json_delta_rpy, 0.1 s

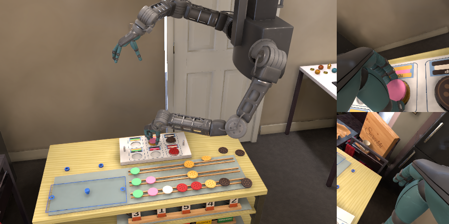R 637 -9 488, 0 0 -100, 100 0 0, 96, tips 15 -12 123, 21 106 124, 4 106 125, -13 107 122. L 537 58 39, 0 1 -100, -49 87 1, 40, tips 15 -19 124, 24 -74 125, 6 -74 125, -10 -40 61. Base. Camera 674 1425 1095, -13 -83 -54, -99 16 -1

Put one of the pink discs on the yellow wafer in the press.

{"left": {"position": {"x": -0.2, "y": 0.2, "z": -0.6}, "grip": 0.27}}
